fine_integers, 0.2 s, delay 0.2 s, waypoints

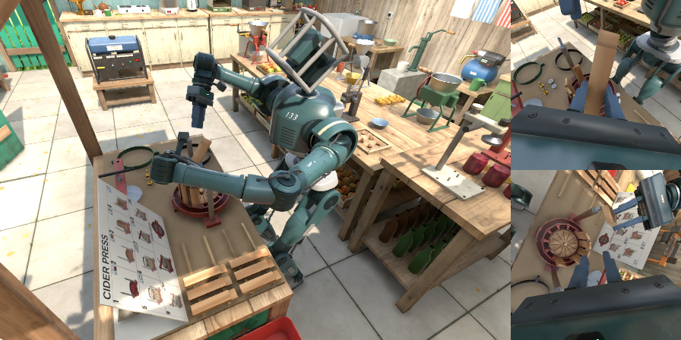R 438 -43 376, 33 44 -84, 61 58 54, 27. L 490 77 306, -49 -67 -55, -66 70 -26, 29. Base. Camera 621 760 846, -36 -68 -64, -90 43 5
43820,-4269,37566,10972,26665,8377,2676,48970,7731,30634,6825,-21429,7121,2883,0,0,0

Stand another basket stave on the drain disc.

43640,-4183,38166,10128,26801,8697,2676,48915,1557,28634,7649,-18868,5470,1981,-47,21,0
